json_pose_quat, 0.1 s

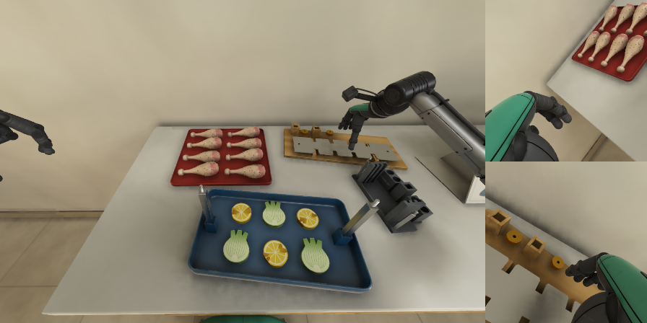R 635 -344 84, -1 1 -100, 99 -17 -1, 96, tips 15 -10 124, 21 103 125, 4 103 125, -13 104 122, -28 100 104. L 392 408 204, 1 0 -100, -94 34 -1, 64, tips 15 -7 124, 24 -86 126, 6 -86 126, -10 -40 66, -21 -39 59. Base. Head 0 34. Camera 167 0 428, 71 0 -71, 0 -100 0
{"right": {"position": [0.635, -0.344, 0.084], "rotation": [0.008, -0.764, -0.646, -0.001], "gripper": 0.096, "thumb": [0.015, -0.010, 0.124], "index": [0.021, 0.103, 0.125], "middle": [0.004, 0.103, 0.125], "ring": [-0.013, 0.104, 0.122], "little": [-0.028, 0.100, 0.104]}, "left": {"position": [0.392, 0.408, 0.204], "rotation": [0.004, -0.573, 0.820, -0.003], "gripper": 0.064, "thumb": [0.015, -0.007, 0.124], "index": [0.024, -0.086, 0.126], "middle": [0.006, -0.086, 0.126], "ring": [-0.010, -0.040, 0.066], "little": [-0.021, -0.039, 0.059]}, "base": [0.000, 0.000, 0.000], "head": [0.002, 0.601]}

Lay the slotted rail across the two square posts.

{"right": {"position": [0.635, -0.344, 0.079], "rotation": [0.004, -0.762, -0.648, -0.001], "ring": [-0.013, 0.104, 0.121]}, "left": {"position": [0.392, 0.409, 0.204], "thumb": [0.015, -0.008, 0.124]}, "base": [0.000, 0.000, 0.001], "head": [-0.001, 0.601]}
